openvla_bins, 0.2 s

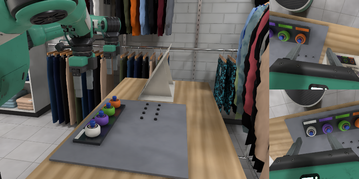R -174 0 772, -1 95 31, 21 -30 93, 80. L -108 -96 1070, 0 95 30, 20 -29 93, 80. Base. Camera 421, 1 -95 -30

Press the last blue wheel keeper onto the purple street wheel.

done
